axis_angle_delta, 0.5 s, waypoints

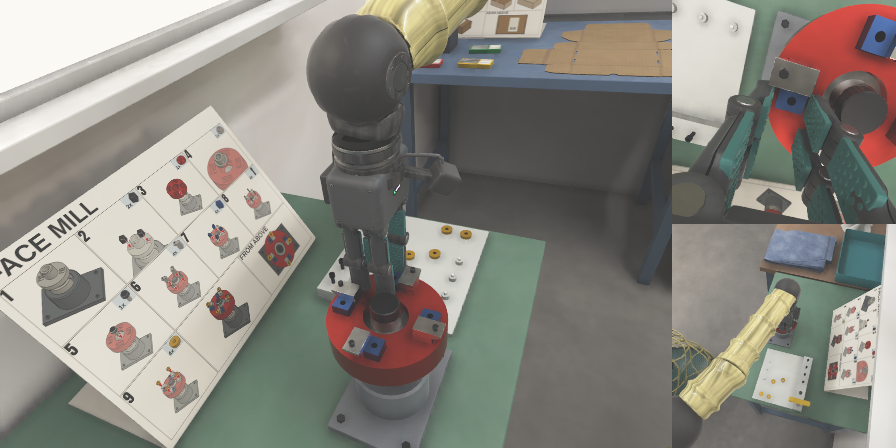R 759 83 168, 0 0 -100, 19 98 0, 26. Base. Camera 658 434 522, 30 -73 -61, -95 -28 -14

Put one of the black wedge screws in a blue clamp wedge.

position: 0.6 -0.6 6.0; rotation: 0.00 0.00 -1.00 3.7; gripper: 2.6
base: 0.0 0.0 0.0
